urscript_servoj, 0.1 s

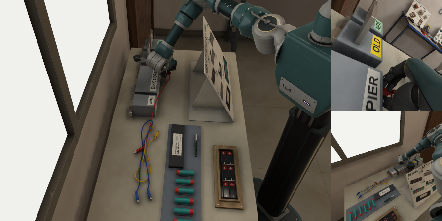R joints 62 94 -110 96 -118 86 -22, 163 -612 47, -15 -11 -98, -79 -59 19, 9, tips 12 36 123, 24 60 125, 6 60 125, -10 43 56, -22 42 50. Torso joints 741. Base. Camera 825 389 1012, -39 -58 -71, -84 55 1
servoj([1.0772, 1.6429, -1.9120, 1.6764, -2.0608, 1.4935, -0.3819])
rq_move(230)
set_thumb([0.012, 0.036, 0.123])
set_index([0.024, 0.060, 0.125])
set_middle([0.006, 0.060, 0.125])
set_ring([-0.010, 0.043, 0.056])
set_little([-0.022, 0.042, 0.050])
set_torso([0.741])
set_base([0.000, 0.000, 0.0000])

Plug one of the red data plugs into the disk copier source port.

servoj([1.0816, 1.6327, -1.9054, 1.6582, -2.0509, 1.4966, -0.3789])
rq_move(255)
set_thumb([0.018, 0.055, 0.117])
set_index([0.022, 0.050, 0.121])
set_middle([0.006, 0.051, 0.120])
set_ring([-0.010, 0.044, 0.055])
set_little([-0.021, 0.041, 0.051])
set_base([0.000, 0.000, 0.0004])
